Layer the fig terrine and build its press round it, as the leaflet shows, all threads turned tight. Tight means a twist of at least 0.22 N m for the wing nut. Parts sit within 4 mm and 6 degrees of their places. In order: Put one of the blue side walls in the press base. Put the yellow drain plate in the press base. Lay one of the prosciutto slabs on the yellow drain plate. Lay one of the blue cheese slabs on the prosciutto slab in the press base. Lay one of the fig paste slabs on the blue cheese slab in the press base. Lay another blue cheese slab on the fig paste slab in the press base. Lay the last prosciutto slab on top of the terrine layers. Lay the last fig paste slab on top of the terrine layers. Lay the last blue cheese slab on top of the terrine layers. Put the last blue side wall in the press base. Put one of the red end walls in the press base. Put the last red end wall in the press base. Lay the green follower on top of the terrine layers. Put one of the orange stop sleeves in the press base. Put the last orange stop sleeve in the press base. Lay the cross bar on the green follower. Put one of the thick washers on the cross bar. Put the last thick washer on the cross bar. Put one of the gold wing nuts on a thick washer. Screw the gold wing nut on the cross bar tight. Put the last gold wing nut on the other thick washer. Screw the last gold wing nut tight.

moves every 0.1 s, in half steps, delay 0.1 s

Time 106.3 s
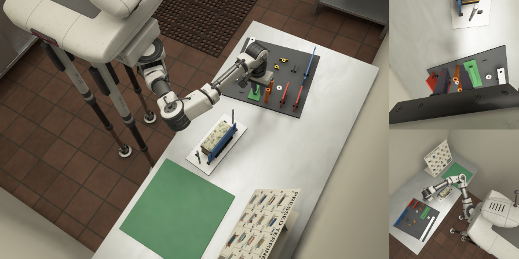C563 R545812445509599493415512552023e464765397

R592514566502494503500e600506556
R592516566504494502500e594506562
R592514566504494502500e590510567
R592516566504494502500e586516571
R594516565502494503500e583518581
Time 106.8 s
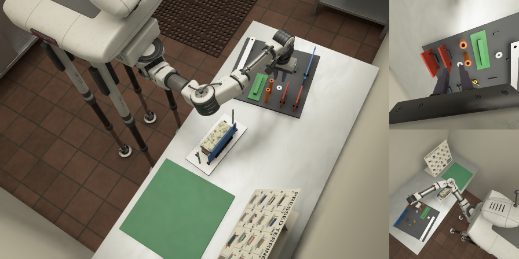C563 R569816462505600496412507548023e490768412

R594514565504494502500e579520587
R591514564505494504500e570512595
R590516562505494504500e568512606
R586514560504494502500e562518612
R574516551503494501500e549522603
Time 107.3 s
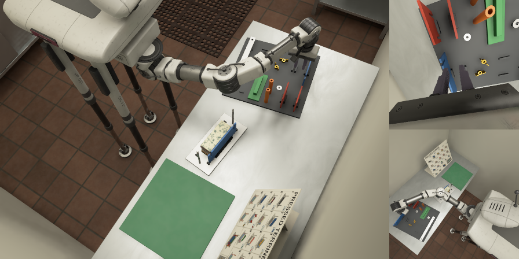C563 R593820479500600499410501543023e511772437

R559516539503496501500e536520593
R541514524
R526510515
R512506504499500498500
hold
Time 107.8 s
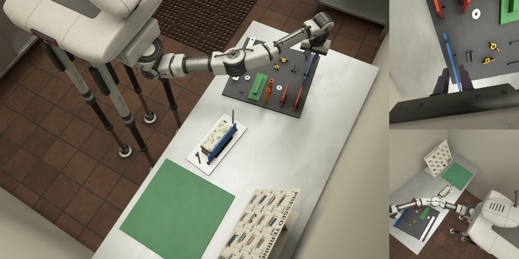C563 R604824487500600500409500541023e519776459

hold
hold
R502512499
R503524498
R502532499
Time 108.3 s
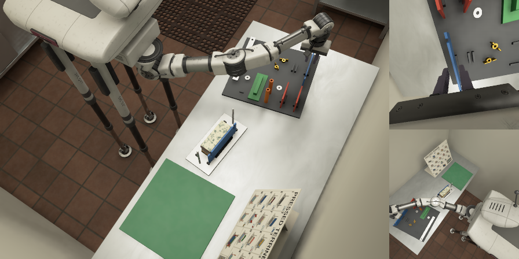C563 R605826487500600500409500541023e520777459

R502528499
R500524500
R500520500
R500512500
R500504500
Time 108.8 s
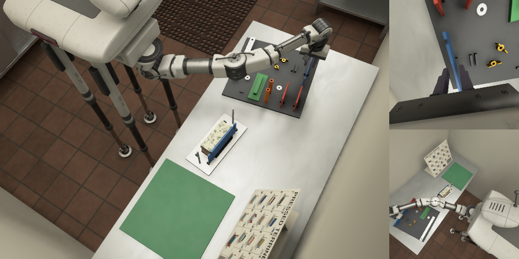C563 R605832487500600500409500541023e520781457

hold
R500500500500500500476
hold
hold
hold
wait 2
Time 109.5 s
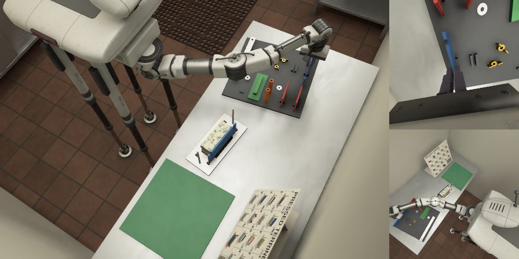C563 R605832487500600500409500541005e520781457

hold
hold
R500478500
R497454499
R490426495500502500500
R481410488500504500500e488450491
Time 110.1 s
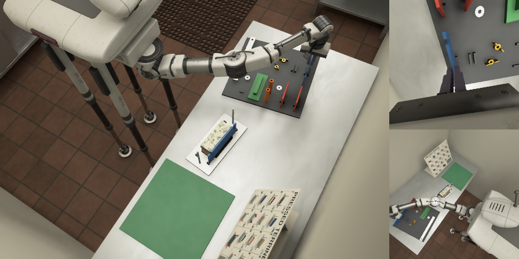C563 R604824487500600500409500541005e519777458

R472398482500504500500e480442479
R460398480500504500500e478444469
R443412476500506500500e466450441
R427428472500506500500e454452421
R409452467500506500500e442460402
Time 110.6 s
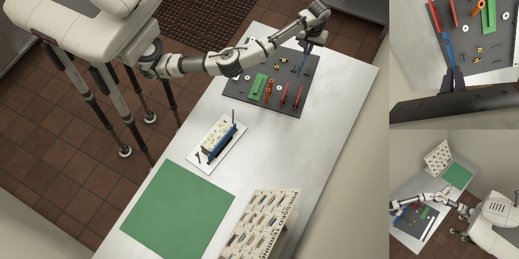C563 R594802482501600500411501545005e514766451

R399474466501506502500e437474398
R394496464501506502500e434484400
R392506465501506502500e429488407
R391512468499506503500e427494416
R391512468e425494424
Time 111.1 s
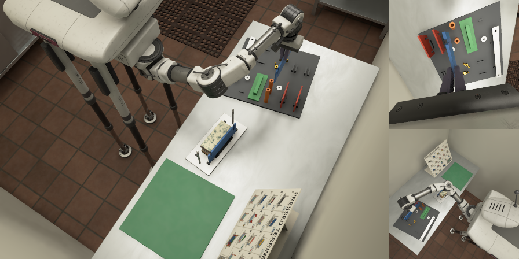C563 R568798473501600500413501550005e497759425

R393514467501504502500e421496429
R392514465501506502500e417500434
R394514464501506502500e415504437
R394516462501506502500e411508442
R397518458501506502500e408512446
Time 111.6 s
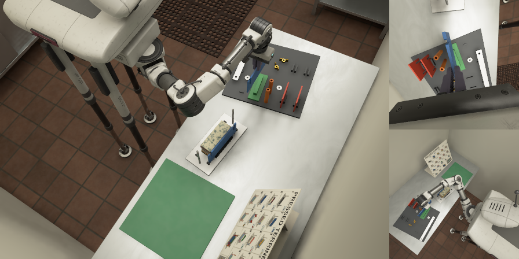C563 R540801465500600500416500554005e476758407

R397518455501506502500e404516451
R401520450500506500500e399522454
R404522446500506500500e395528459
R408524439501506502500e389534465
R414526433501504502500e386540471
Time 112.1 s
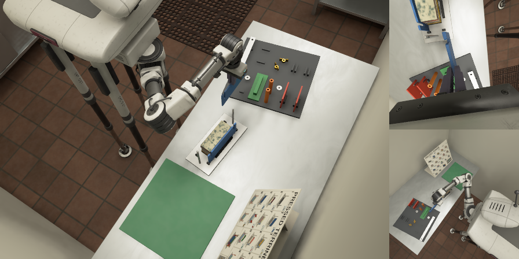C563 R514806453501600500419501558005e450762395

R422530423501504502500e388552478
R431532418500504500500e380536492
R442536413500506500500e379518506
R452538407498506501500e396524510
R460538407499506503500e411518515
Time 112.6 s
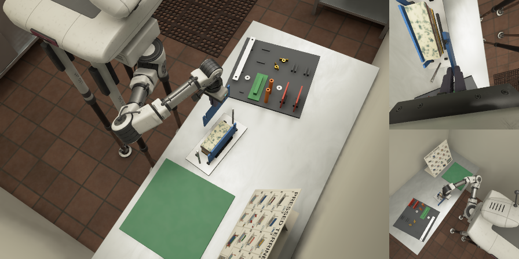C563 R495814432500600500421500562005e419771391

R464538412501506502500e419506521
R470532425e434506519
R476528442499502498500e456518513
R485524460
R493518476
